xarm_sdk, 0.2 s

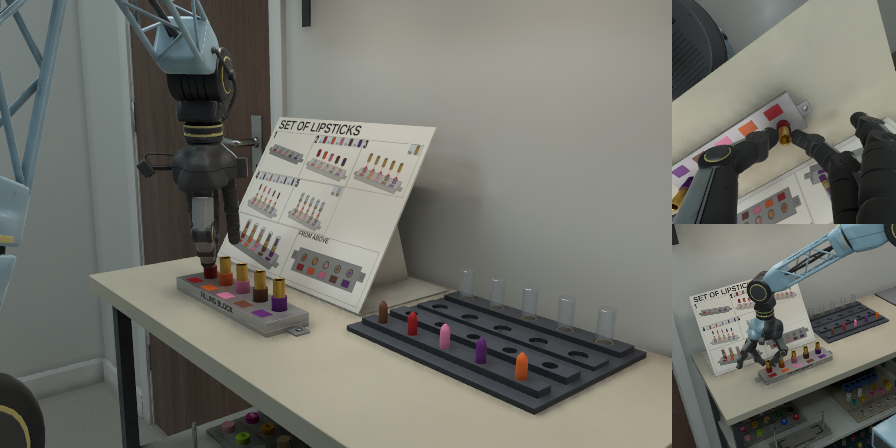R 546 367 66, 4 5 -100, 65 76 7, 14, tips 0 -19 175, 30 95 176, 0 18 178, -30 94 176. Camera -8 -517 327, 67 71 -21, 73 -69 0
arm.set_servo_cartesian([546.0, 367.0, 65.9, 176.1, -0.1, 139.6])
arm.set_gripper_position(76)
arm.move_thumb(0.0, -18.7, 174.7)
arm.move_index(30.3, 95.2, 176.1)
arm.move_middle(0.0, 18.1, 177.6)
arm.move_ring(-30.3, 94.3, 176.5)

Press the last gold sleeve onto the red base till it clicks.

arm.set_servo_cartesian([546.5, 366.7, 66.3, 176.2, -0.1, 139.6])
arm.set_gripper_position(97)
arm.move_thumb(0.0, -21.7, 173.7)
arm.move_index(30.3, 94.1, 176.1)
arm.move_middle(0.0, 21.1, 176.6)
arm.move_ring(-30.3, 94.4, 176.4)
